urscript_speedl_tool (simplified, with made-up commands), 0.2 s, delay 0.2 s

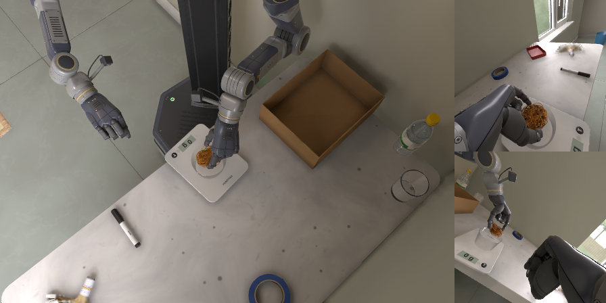R -278 1026 454, 36 85 -39, 58 -53 -62, 0, tips 21 44 80, 18 47 124, 6 43 74, -10 40 66, -22 39 59. L -51 1071 413, -39 92 -4, -11 0 99, 36, tips 15 -12 125, 15 -80 125, 6 -45 63, -10 -43 56, -22 -42 51. Camera 1188, 0 93 37, 100 0 0

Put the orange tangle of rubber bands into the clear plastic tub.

right: speedl(in_tool([0.000, 0.000, 0.000, 0.00, 0.00, 0.00]), a=5)
right: rq_move(255)
right: set_thumb([0.000, 0.000, 0.000])
right: set_index([0.000, 0.000, 0.000])
right: set_middle([0.000, 0.000, 0.000])
right: set_ring([0.000, 0.000, 0.000])
right: set_little([0.000, 0.000, 0.000])
left: speedl(in_tool([-0.031, 0.002, 0.068, 0.00, 0.00, 0.00]), a=5)
left: rq_move(200)
left: set_thumb([0.000, 0.000, 0.000])
left: set_index([0.000, 0.000, 0.000])
left: set_middle([0.000, 0.000, 0.000])
left: set_ring([0.000, 0.000, 0.000])
left: set_little([0.000, 0.000, 0.000])
